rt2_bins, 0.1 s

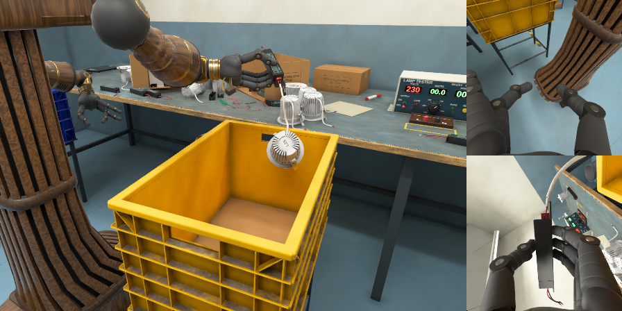R 327 -582 1022, 50 -86 1, 41 23 -89, 20, tips 0 -19 144, 23 19 146, 0 18 146, -23 18 146. L 272 179 756, -39 -70 -59, -86 50 -3, 40, tips 0 30 145, 23 -102 130, 0 -28 147, -23 -99 132. Camera -514 -956 1172, 78 47 -42, 51 -86 0

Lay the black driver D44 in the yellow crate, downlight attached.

0 124 123 108 137 128 127 246 128 128 128 128 128 128 128 128 128 128 128 128 128 128 128 128 128 128 174 128 128 128 128 128 128 128 128 128 128 128 128
